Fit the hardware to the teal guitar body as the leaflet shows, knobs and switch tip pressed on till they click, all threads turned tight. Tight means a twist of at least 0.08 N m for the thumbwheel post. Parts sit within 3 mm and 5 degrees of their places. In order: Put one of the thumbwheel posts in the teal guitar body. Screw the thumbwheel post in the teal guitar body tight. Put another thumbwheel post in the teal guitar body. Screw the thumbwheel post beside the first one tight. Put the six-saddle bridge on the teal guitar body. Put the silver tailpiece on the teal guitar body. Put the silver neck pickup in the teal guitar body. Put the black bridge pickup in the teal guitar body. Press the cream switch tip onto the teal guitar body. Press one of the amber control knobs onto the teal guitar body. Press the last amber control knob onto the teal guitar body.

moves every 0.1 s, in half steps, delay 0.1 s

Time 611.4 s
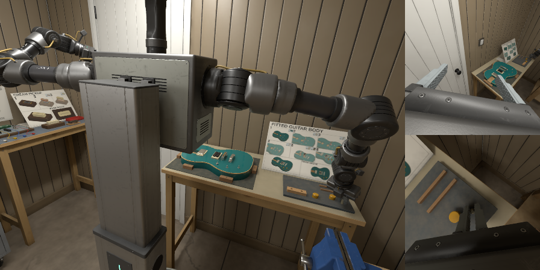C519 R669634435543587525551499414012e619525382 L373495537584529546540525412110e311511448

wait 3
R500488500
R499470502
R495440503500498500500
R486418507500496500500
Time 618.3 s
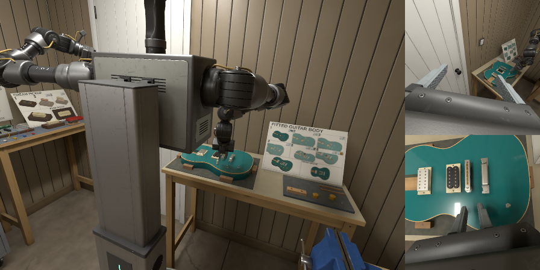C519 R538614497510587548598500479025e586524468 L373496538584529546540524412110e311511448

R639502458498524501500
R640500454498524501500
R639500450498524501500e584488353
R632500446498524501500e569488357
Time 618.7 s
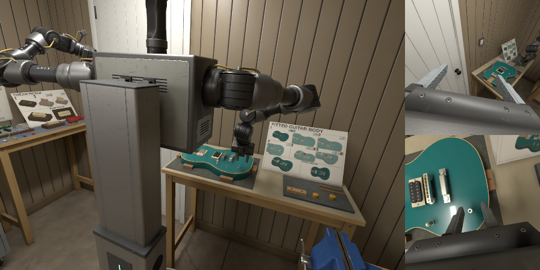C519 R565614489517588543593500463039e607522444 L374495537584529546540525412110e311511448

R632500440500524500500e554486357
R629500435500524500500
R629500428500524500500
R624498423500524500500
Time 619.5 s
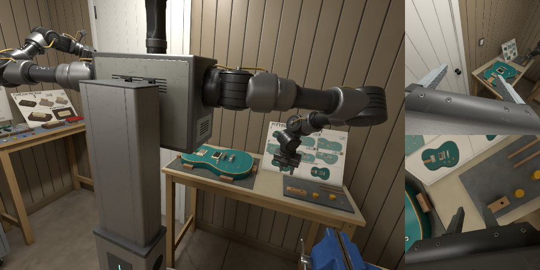C519 R614614462529589535577500436039e621519390 L373495537584529546540525412110e311511448

R591498421501524498500
R576500433501524498500
R559502447501522498500
R538510467501516498500
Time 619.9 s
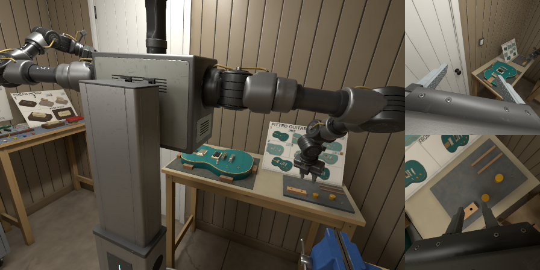C519 R632614446535589530565499424039e618517373 L373495537584529546540525412110e311511448

R525520478501510498500
R511530490
R505532497
R500526500
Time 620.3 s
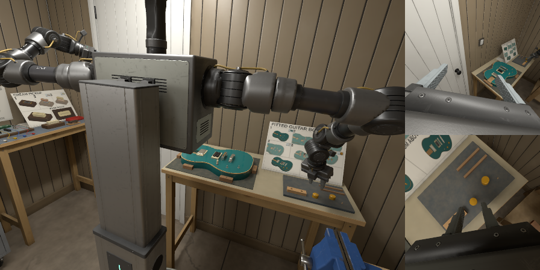C519 R638618441538588527559499419039e618518371 L373495537584529546540525412110e311511448

R500516500
hold
R498502499
hold
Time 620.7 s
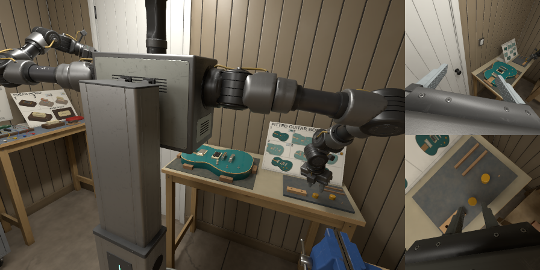C519 R638621441539588527559499419039e618519373 L373495537584529546540525412110e311511448

hold
hold
R505510503
R509520506500502500500e505504520
R513534512502502501500e506508531
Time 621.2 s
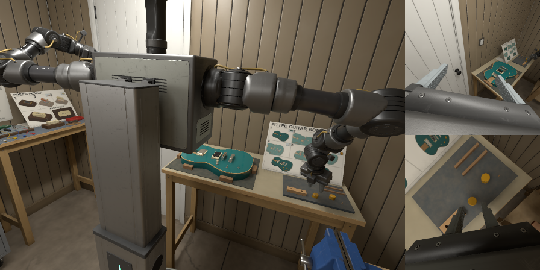C519 R638622441539588528559499419039e618519374 L373495537584529546540525412110e311511448

R519540515e506514533
R519542513
R516536510
R511528507
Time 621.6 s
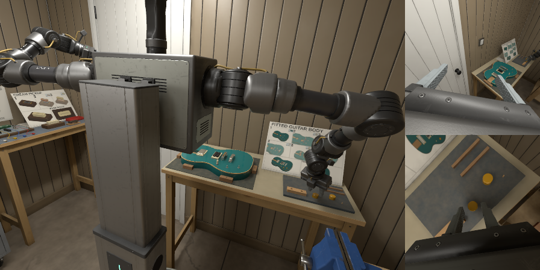C519 R641629444539588528559500419039e619522380 L373495537584529546540525412110e311511448

R509518506
R505510503
hold
hold
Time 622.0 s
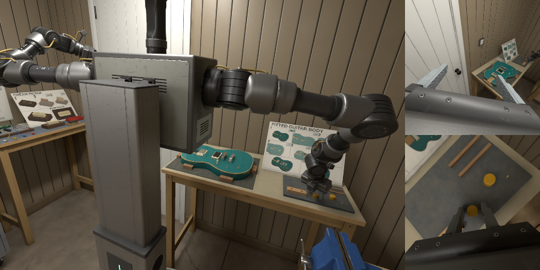C519 R643633445539588528558500419039e619524383 L373495537584529546540525412110e311511448

R500500500500500500474
hold
hold
hold
hold
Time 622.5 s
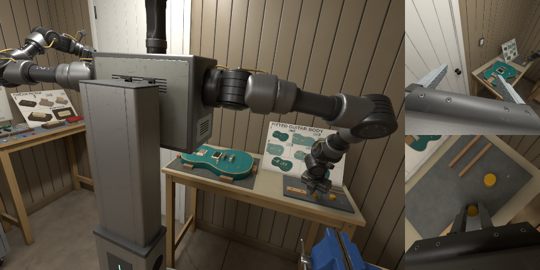C519 R643634445539588528559500419024e619524384 L373495537584529546540525412110e311511448

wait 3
R500488500
R500470500
R495440503
R488418507500498500500
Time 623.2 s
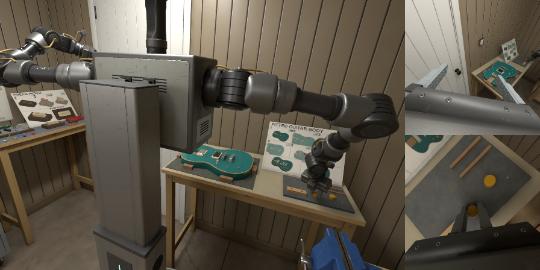C519 R643631445539588528559500419024e619523382 L373495537584529546540525412110e311511448

R465418522500492500500
R443434535498486501500
R414464552498482501500
R396486566498480501500
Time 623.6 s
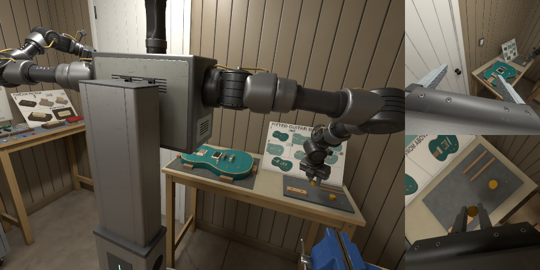C519 R637617448537588530562500422024e619518377 L373495537584529546540525412110e311511448

R384500573498478501500e511508586
R379502574498478501500e510506602
R376500571499478502500e502508610
R374500568499478502500e496512617
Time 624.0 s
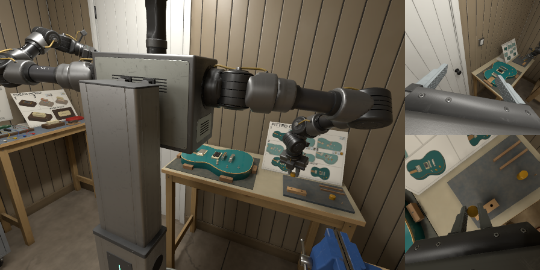C519 R616615462532589533573500431024e621519391 L373495537584529546540525412110e311511448

R373500568499476502500e488514625
R373500568500476500500e476514638
R375502566500478500500e464516644
R377500565500478500500e453510645
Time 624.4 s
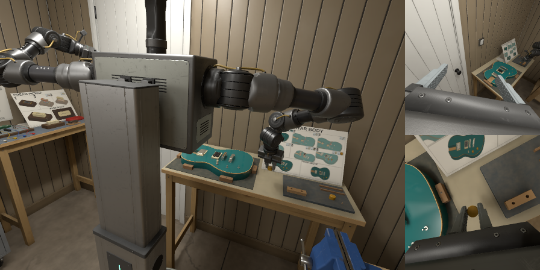C519 R592615475526589538582500443024e618522415 L373495537584529546540525412110e311511448

R383500560500478500500
R395498553502478499500
R415500542502480499500
R434500530502482501500
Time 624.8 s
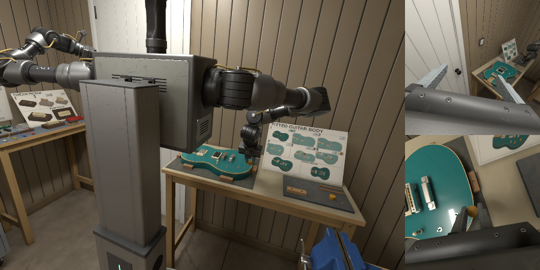C519 R569615487521588542590500456024e609524441 L373496538584529546540524412110e311511448

R456506519502486501500
R474510512500490500500
R488516505
R497516503
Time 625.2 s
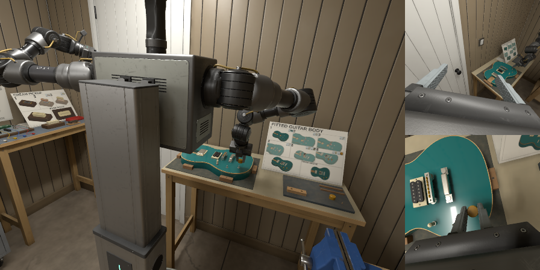C519 R559616491517588544594500465024e603527449 L373495537584529546540525412110e311511448

R500514500
R500508500
hold
hold
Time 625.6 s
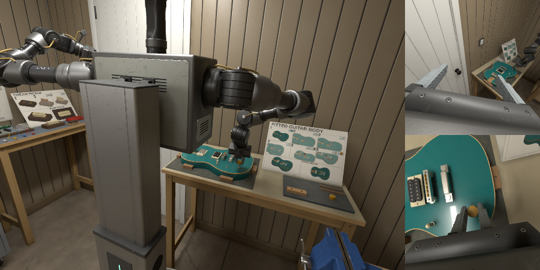C519 R559619492516588544594500466024e603529449 L373495537584529546540525412110e311511448

hold
R501502498
R501506498502500501500
R501512498
R501512498
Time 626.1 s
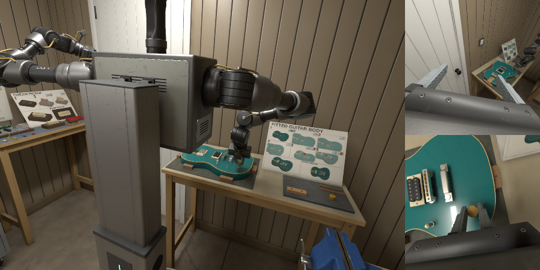C519 R558619492516588545594500466024e603529448 L373495537584529546540525412110e311511448

R501512498
R501510498
R500510500e498504499
R500512500e497500503
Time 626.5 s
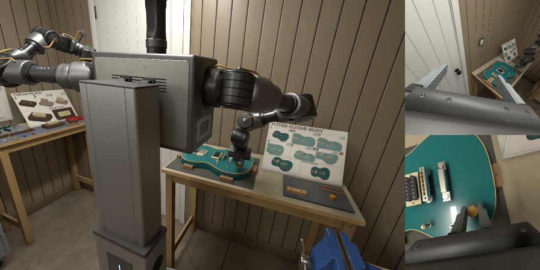C519 R559622491516588545594500466024e604532447 L373495537584529546540525412110e311511448

R500512500e496504501
R500510500e499510496
R500510500
R500512500
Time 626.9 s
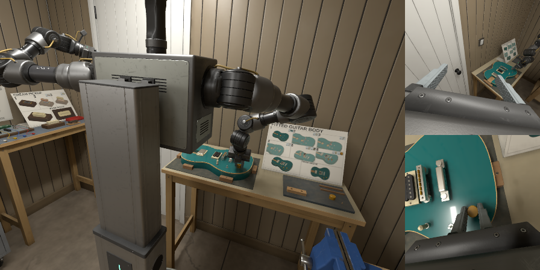C519 R559623491516588545594500466024e603532447 L373495537584529546540525412110e311511448

R500516500
hold
R500516500
hold
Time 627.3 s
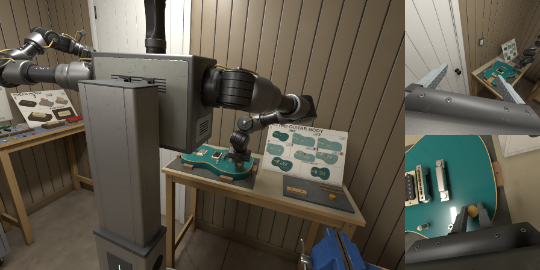C519 R559624491517587546594500466024e603533446 L373495537584529546540525412110e311511448

hold
R500508500
R500502500498500501511
R500500500
hold
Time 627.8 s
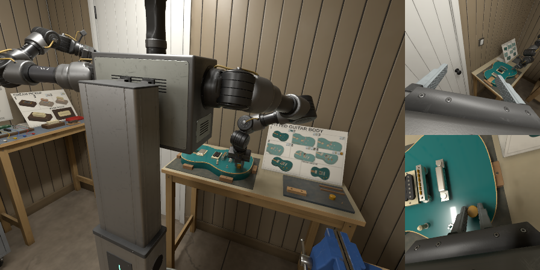C519 R559624491516588545594500466029e603533447 L373495537584529546540525412110e311511448

hold
R499496498
R501490498
R500480500
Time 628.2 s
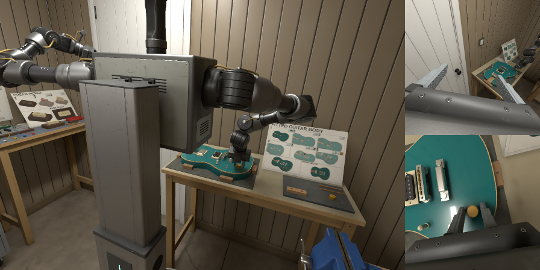C519 R558623491516588545594500466035e603533447 L373495537584529546540525412110e311511448

R504464501
R507452496500502500500
R526458486500506500500
R548474475498510499504
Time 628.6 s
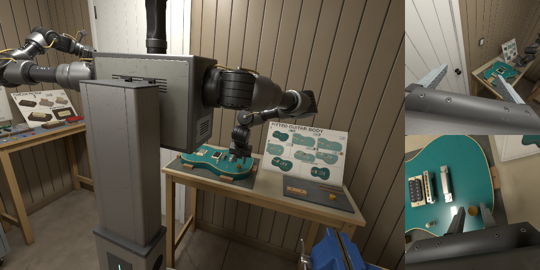C519 R559616491516588545594501465035e604528448 L373495538584529546540525412110e311511448

R581492459498516501500e546478421
R604498449498518501500e559482387
R626502438498522501500
R629500435500522500500
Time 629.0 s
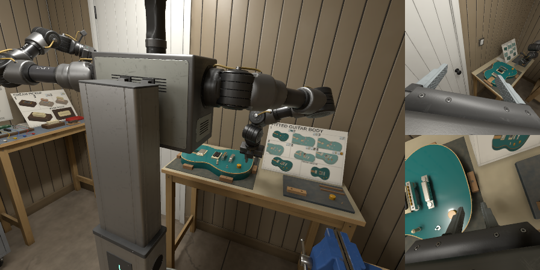C519 R576614483521588542590500455039e612523434 L373496538584529546540524412110e311511448

R634500432500522500500
R629500433500520500500
R631498433500520500500
R629500433500522500500e504482383
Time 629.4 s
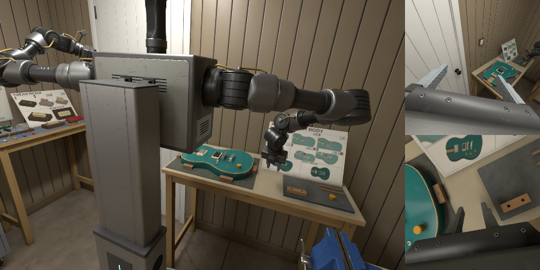C519 R601614470526589538582500443039e620522405 L373495537584529546540525412110e311511448

R630500431500522500500e498478398
R630500431500522500500
R628498430501522498500
R626500432501522498500
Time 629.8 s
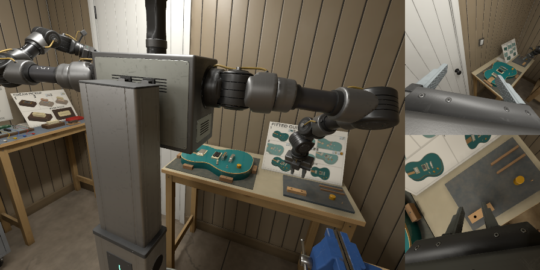C519 R626614457531589534573500432039e620518384 L373495537584529546540525412110e311511448

R616500436501522498500
R607500441501520498500
R587498453502520499500
R566502462501518498500
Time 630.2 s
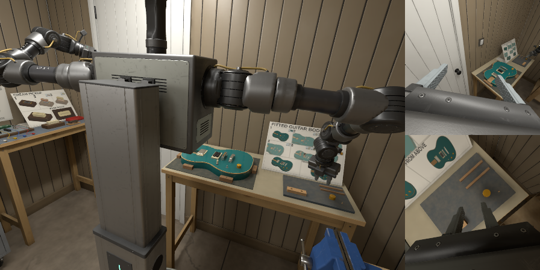C519 R648614445536588529563500422039e618517373 L373495537584529546540525412110e311511448

R544510474501514498500
R526520486501508498500
R512528495501504498500
R505532497
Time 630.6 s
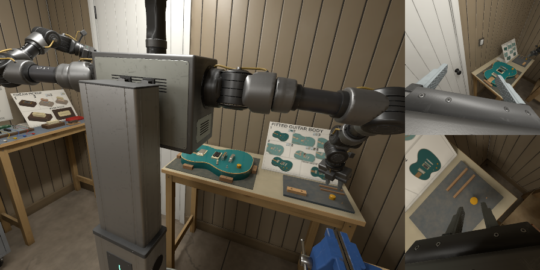C519 R657617440539588527556500417039e618518372 L373495537584529546540525412110e311511448

R501526498
R500518500
hold
hold
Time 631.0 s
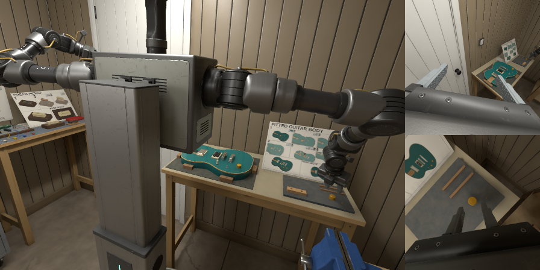C519 R657622440540588527556500417039e618519374 L373495537584529546540525412110e311511448

hold
R503510503
R511520507
R516534510501502498500
R519540513
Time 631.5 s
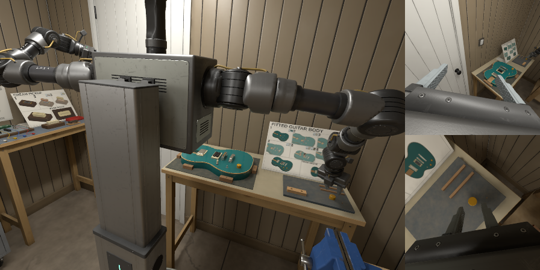C519 R658623440540588527556500417039e619520376 L373495537584529546540525412110e311511448

R519542513e505518543
R517536513e503514536
R514526510e503512530
R509520504
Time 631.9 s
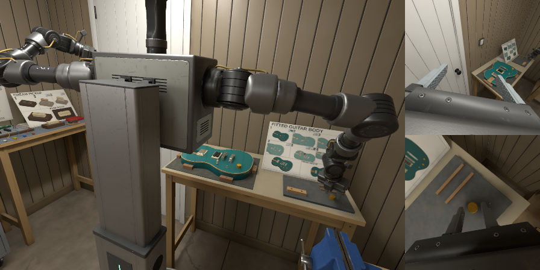C519 R661631443541587527555500416039e619523384 L373495537584529546540525412110e311511448

hold
R499504502502500501500
R500500500
R500500500500500500474
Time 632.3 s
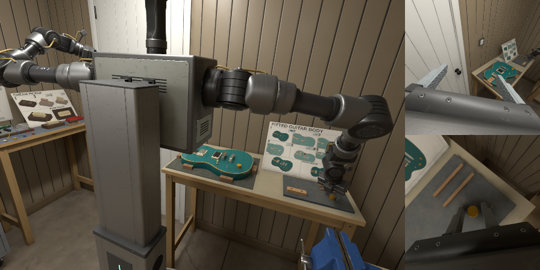C519 R663633444541587527555500416039e620525386 L373495537584529546540525412110e311511449

hold
hold
hold
hold
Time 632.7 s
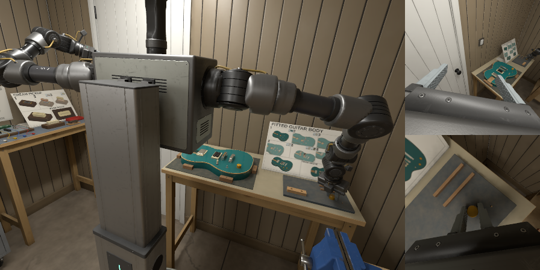C519 R663633444541587527555500416024e620525386 L373495537584529546540525412110e311511448

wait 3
R500488500
R500470500
R495440503500498500500
R484418506500496500500
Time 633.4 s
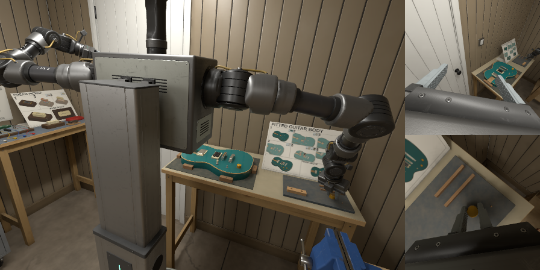C519 R663631444541587527555500416024e620524385 L373495537584529546540525412110e311511448

R460416516499492502500
R435436528499488502500
R406464543498482501500
R385488552498478501500
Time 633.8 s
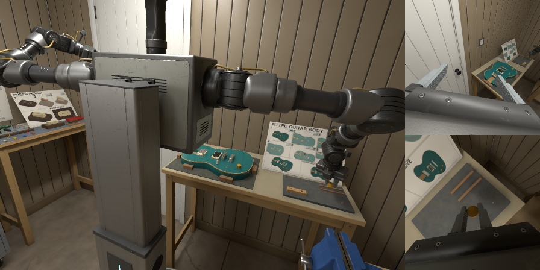C519 R656617447539587529559500419024e619518377 L373495537584529546540525412110e311511448

R368498560497476503500e507502537
R364502559497478503500e509504552
R364500559499478502500e508504564
R363502557499478502500e507508576
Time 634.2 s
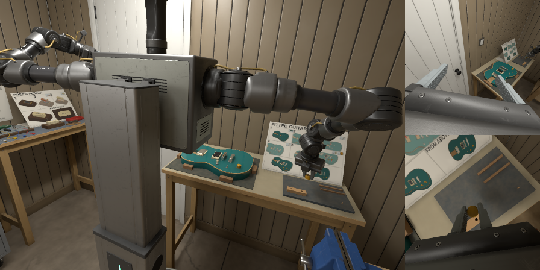C519 R632615457534588532570500429024e620518383 L373495537584529546540525412110e311511448

R362500554499478502500e504510588
R362500554499478502500e498516601
R362500554500476500500e492514616
R362502553500476500500e482514632
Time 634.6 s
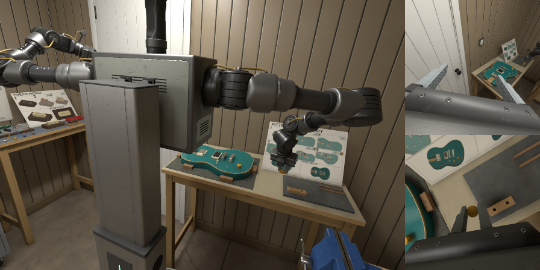C519 R605615468528589537580500440024e620520399 L373495537584529546540525412110e311511448

R362500553500478500500
R360500552500478500500
R361500548500478500500
R364500547502478501500e418510662
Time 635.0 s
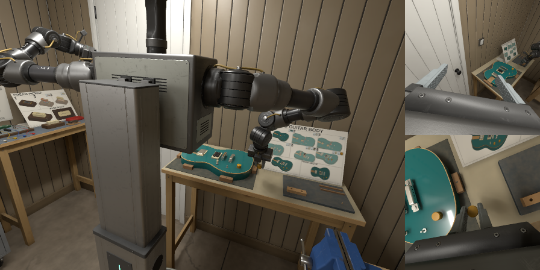C519 R579615478522588541588500453024e615524426 L373495537584529546540525412110e311511448

R375500543502478501500
R386500538502478499500
R405500531501480498500
R425500524502482499500
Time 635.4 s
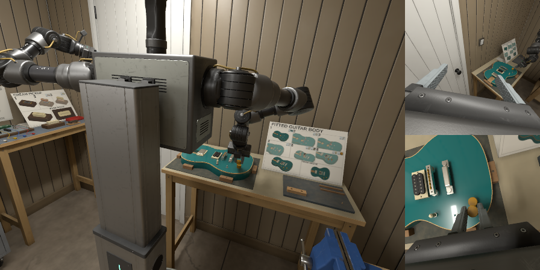C519 R554615487516588545594500467024e599526455 L373495538584529546540525412110e311511448

R452504516502486501500
R471510509502490501500
R489516503
R496518501
